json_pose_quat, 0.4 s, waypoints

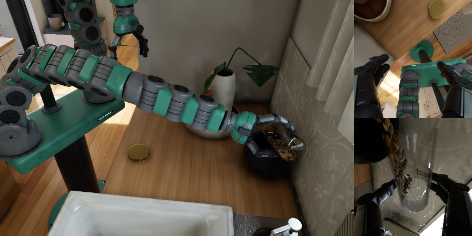R 937 137 1094, 90 36 -24, 7 43 90, 62, tips 0 -39 145, 12 40 146, -12 39 146. L 370 133 1191, 0 0 -100, -22 -98 0, 100, tips 0 59 145, 12 -58 147, -12 -58 147. Camera 1010 -478 1600, -45 64 -62, 81 58 1
{"right": {"position": [0.937, 0.137, 1.094], "rotation": [0.438, 0.309, 0.724, 0.434], "gripper": 0.062, "thumb": [0.000, -0.039, 0.145], "index": [0.012, 0.040, 0.146], "middle": [-0.012, 0.039, 0.146]}, "left": {"position": [0.370, 0.133, 1.191], "rotation": [0.000, 0.994, -0.108, -0.001], "gripper": 0.100, "thumb": [0.000, 0.059, 0.145], "index": [0.012, -0.058, 0.147], "middle": [-0.012, -0.058, 0.147]}}

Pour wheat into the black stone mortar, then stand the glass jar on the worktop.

{"right": {"position": [0.942, 0.130, 1.086], "rotation": [0.388, 0.352, 0.715, 0.464], "gripper": 0.047, "thumb": [0.000, -0.003, 0.133], "index": [0.012, 0.010, 0.139], "middle": [-0.012, 0.008, 0.139]}, "left": {"position": [0.370, 0.133, 1.192], "gripper": 0.101, "thumb": [0.000, 0.060, 0.145]}}
